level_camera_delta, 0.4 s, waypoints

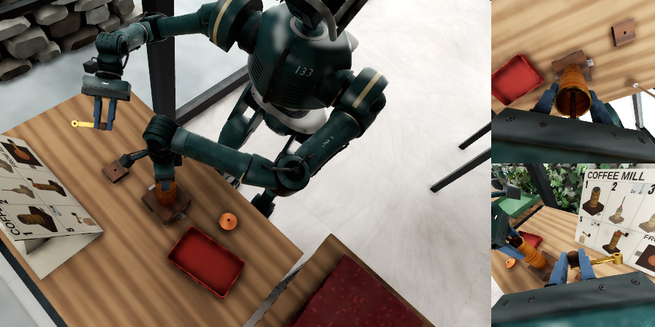R -249 753 523, -3 56 -83, -100 -1 3, 20. L -81 814 417, 0 100 0, -21 0 98, 55. Base. Camera 1754, 15 85 50, 99 -17 0

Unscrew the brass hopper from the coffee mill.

R501500500500500500480 L501500501499403500490
